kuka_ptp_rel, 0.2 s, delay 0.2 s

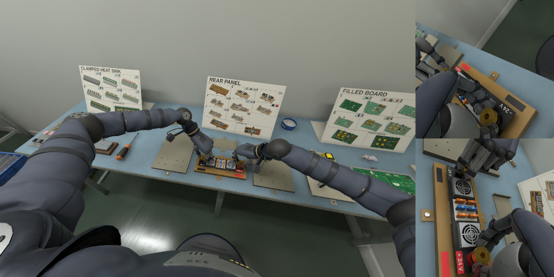R joints 56 42 -76 108 57 -52 11, 485 -68 863, 0 0 -100, 57 82 0, 19, tips 14 29 124, 23 63 125, 6 64 125, -10 42 56, -22 42 51. L joints 75 38 -96 86 117 -62 -79, 483 110 863, 0 0 -100, 40 92 0, 19, tips 16 -30 124, 24 -63 125, 6 -64 125, -10 -42 56, -22 -42 51. Torso joints 718. Base. Camera 126 15 1427, 64 13 -76, 19 -98 0

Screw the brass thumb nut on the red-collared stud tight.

R: PTP_REL {A1 -3.63, A2 -6.22, A3 2.13, A4 1.20, A5 -13.26, A6 -16.73, A7 20.66}
R: GRIP(4.1)
L: PTP_REL {A1 0.56, A2 -6.99, A3 -0.54, A4 -6.53, A5 -3.09, A6 -12.87, A7 -17.07}
L: GRIP(3.5)
